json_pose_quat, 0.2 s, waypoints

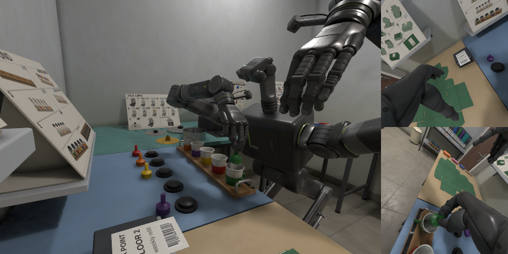R 418 78 147, 2 7 -100, 34 94 7, 5, tips 15 35 125, 24 55 126, 7 55 126, -10 41 61, -21 40 56. L 516 301 303, 0 -1 -100, -100 0 0, 96, tips 15 12 123, 21 -106 124, 4 -106 125, -13 -107 122, -28 -104 102. Base. Camera 861 443 327, -56 -80 -21, -82 57 3
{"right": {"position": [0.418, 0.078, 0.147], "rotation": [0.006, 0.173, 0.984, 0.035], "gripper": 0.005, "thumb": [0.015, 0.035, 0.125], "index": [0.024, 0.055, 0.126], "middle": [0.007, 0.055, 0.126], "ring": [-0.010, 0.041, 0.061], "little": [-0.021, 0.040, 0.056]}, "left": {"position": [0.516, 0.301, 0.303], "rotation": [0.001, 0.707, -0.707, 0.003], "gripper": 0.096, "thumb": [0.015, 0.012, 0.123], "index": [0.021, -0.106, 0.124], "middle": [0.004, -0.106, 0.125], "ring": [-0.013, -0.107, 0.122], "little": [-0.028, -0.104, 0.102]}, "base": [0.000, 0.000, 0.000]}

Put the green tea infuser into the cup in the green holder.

{"right": {"position": [0.418, 0.078, 0.144], "gripper": 0.000, "thumb": [0.016, 0.041, 0.124], "index": [0.023, 0.051, 0.125], "middle": [0.006, 0.052, 0.125]}}
